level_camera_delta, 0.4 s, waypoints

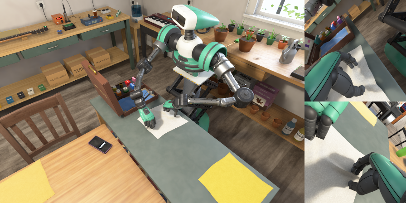R -50 921 772, -2 100 0, 63 1 -78, 23, tips 15 28 125, 23 66 126, 6 66 125, -9 40 66, -22 39 59. L 92 906 860, -1 100 2, 62 2 -78, 57, tips 15 -11 124, 24 -83 125, 6 -84 125, -10 -40 66, -21 -39 59. Base. Camera 1717, -3 68 73, 100 4 0

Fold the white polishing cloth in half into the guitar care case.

R500501500500500500501t500501500i501500499m500500500r500500500l500500500 L498506500500500500499t500501500i500501500m500501500r500500500l500500500 B500500500
